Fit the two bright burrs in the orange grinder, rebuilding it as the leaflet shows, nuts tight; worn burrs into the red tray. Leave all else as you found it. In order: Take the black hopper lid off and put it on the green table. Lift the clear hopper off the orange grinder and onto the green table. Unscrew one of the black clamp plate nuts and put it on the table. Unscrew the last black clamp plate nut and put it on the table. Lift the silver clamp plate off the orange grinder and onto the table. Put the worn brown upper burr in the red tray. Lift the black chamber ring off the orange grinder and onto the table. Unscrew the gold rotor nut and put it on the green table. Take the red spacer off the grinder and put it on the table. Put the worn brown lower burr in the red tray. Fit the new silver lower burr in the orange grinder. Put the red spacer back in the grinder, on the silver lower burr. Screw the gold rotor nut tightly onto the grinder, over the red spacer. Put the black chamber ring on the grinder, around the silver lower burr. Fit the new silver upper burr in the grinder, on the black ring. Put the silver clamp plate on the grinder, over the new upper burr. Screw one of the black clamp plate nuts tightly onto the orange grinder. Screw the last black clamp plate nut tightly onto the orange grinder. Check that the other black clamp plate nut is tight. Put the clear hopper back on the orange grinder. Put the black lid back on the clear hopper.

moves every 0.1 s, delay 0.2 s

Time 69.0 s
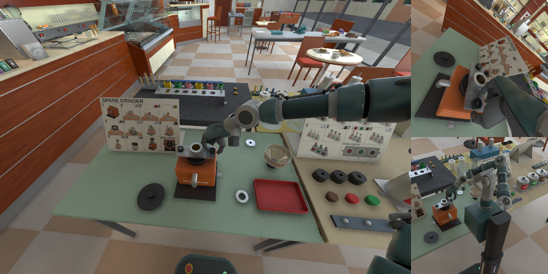C546 R509607338500600500410500544021t515521624i515572625m506544574r490540566l479539560e589518288 E506546

R499500498501512499500
R499500499500513499500
R499500498500513499500e476478497
R500500499500513500500e490491498
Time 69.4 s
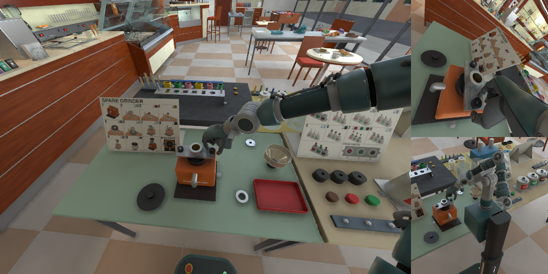C546 R509607338500600500419500558021t515521624i515572625m506544574r490540566l479539560e578505287 E506546

R500500498500514500500e500499500
R499500499500516500500
R498500499500517500500
R499500500500517500500
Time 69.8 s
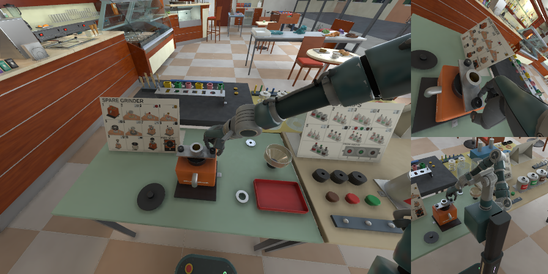C546 R509607337500600499431501573021t515521624i515572625m506544574r490540566l479539560e577504287 E506546

R498499499501516500500
R498499499501516499500
R498499499500521499500
R498500499500536499500
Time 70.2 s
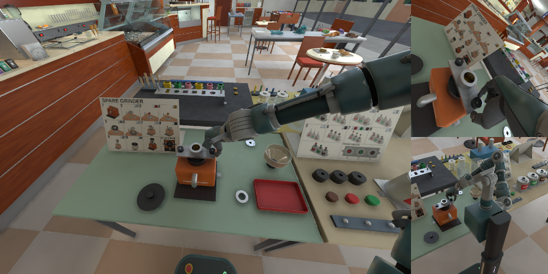C546 R509607338500600500450500587021t515521624i515572625m506544574r490540566l479539560e581510288 E506546

R498500499500550500500e479513520
R498500499501557499500
R499500499501558499500
R498499499501558499500e459516524
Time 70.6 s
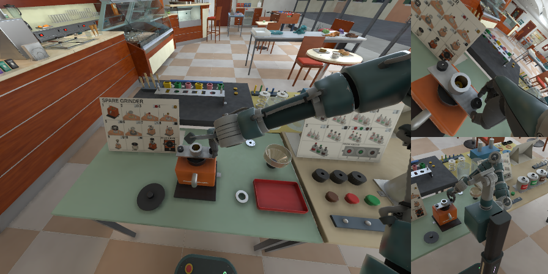C546 R509607338499600499503501600021t515521624i515572625m506544574r490540566l479539560e573514295 E506546

R498499499500558499500e470531525
R499500498499558499500
R500501498499555499500
R498500498500545499500e473510509
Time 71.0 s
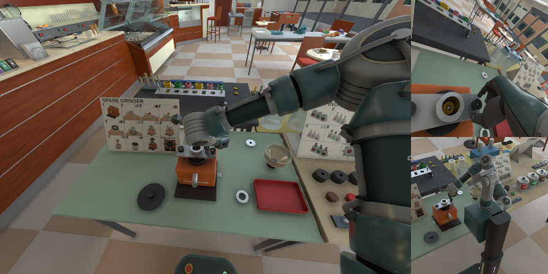C546 R509606338499600500575500566021t515521624i515572625m506544574r490540566l479539560e560523304 E506546

R498500498500533499500
R499500499500521499500
R499500499499512500500
R499499500499506500500
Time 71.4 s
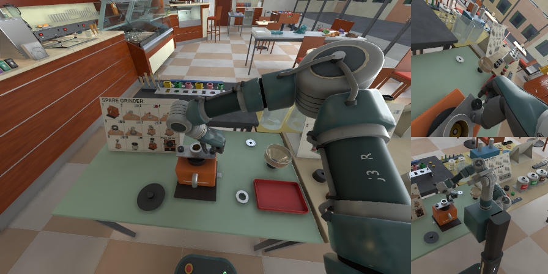C546 R509606337500600500599500514021t515521624i515572625m506544574r490540566l479539560e553526307 E506546

R499499499500502500500
hold
hold
Rt500504500i500497500
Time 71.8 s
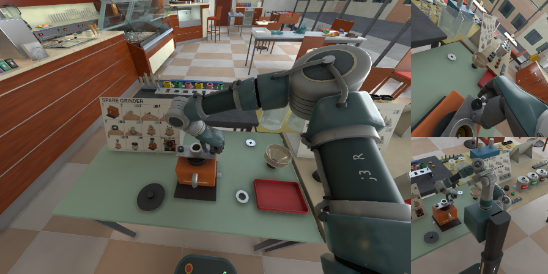C546 R509606337500600500600500506021t515521624i515572625m506544574r490540566l479539560e552526307 E506546

Rt500509500i500491500
Rt500511500i500489500
Rt500501500i500498500
Rt501505498i501496498m500500499r500500499l500500499
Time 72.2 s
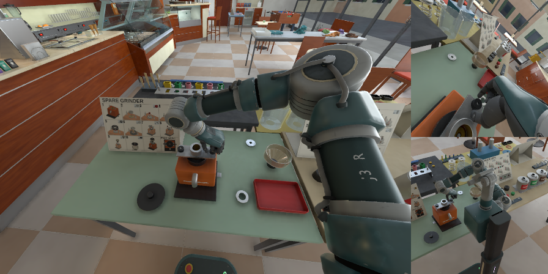C546 R509606337500600500600500506014t515527624i515567625m506544574r490540566l479539560e552526307 E506546

Rt501512496i502489496m500500497r500500497l500500497
Rt502518495i503484495
Rt501516495i502485495m500500497r500500497
R499500499500496500500t501517495i502485495m500500497r500500497l501501497
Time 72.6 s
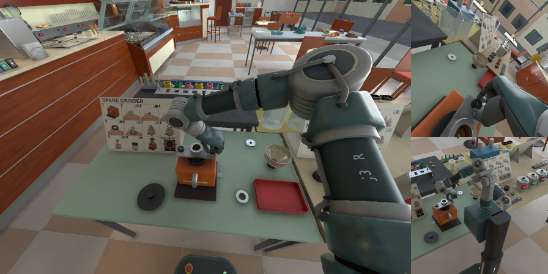C546 R509607337500600500600500506010t515529624i516564625m507544573r490540564l479539558e552527307 E506546

R500500500500486500500m500500497e504493497
R500500500500473500500m500500497r500500497
R500500499500458500500m500500497r500500497l500500498
R500500499500448501500
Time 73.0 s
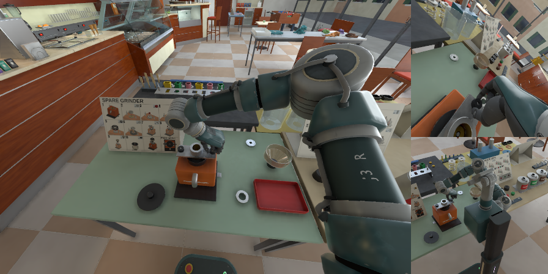C546 R509607337500600500598500519010t515529624i516564625m507544569r491540561l479540555e554524306 E506546

R500500499500443501500m500500497r500501497l500500498e544501489
R500500499500442501500
R500500499500442500500t502517495m500500497l500501499
R500500499500442500500e551502478
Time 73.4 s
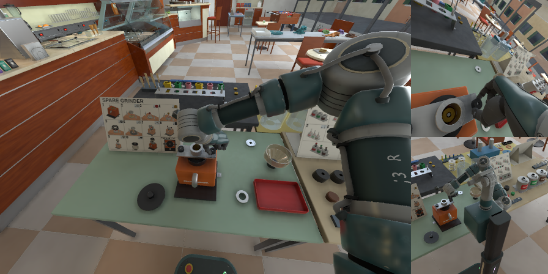C546 R509606338500600500561500580010t515529624i516564624m507544566r491540558l479540553e569523302 E506546

R500500499500442501500m500501498r499501499l500501499
R499500499500444501500e543505475
R500500499500452501500
R499500499499459501500t500516495i502484495r500502499l500501499
